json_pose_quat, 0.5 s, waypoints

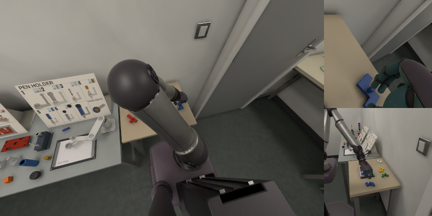R 412 -69 73, 0 0 -100, 49 -87 -1, 25, tips 15 27 124, 24 67 126, 6 67 125, -10 41 63, -22 40 58. Camera 8 139 714, 51 -11 -85, -22 -98 0
{"arm": {"position": [0.412, -0.069, 0.073], "rotation": [0.003, -0.968, -0.251, 0.001], "gripper": 0.025, "thumb": [0.015, 0.027, 0.124], "index": [0.024, 0.067, 0.126], "middle": [0.006, 0.067, 0.125], "ring": [-0.010, 0.041, 0.063], "little": [-0.022, 0.040, 0.058]}}

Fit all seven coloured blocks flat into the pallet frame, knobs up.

{"arm": {"position": [0.420, -0.101, 0.050], "rotation": [0.002, -0.956, -0.293, 0.001], "middle": [0.006, 0.066, 0.125], "ring": [-0.010, 0.040, 0.066], "little": [-0.021, 0.040, 0.058]}}
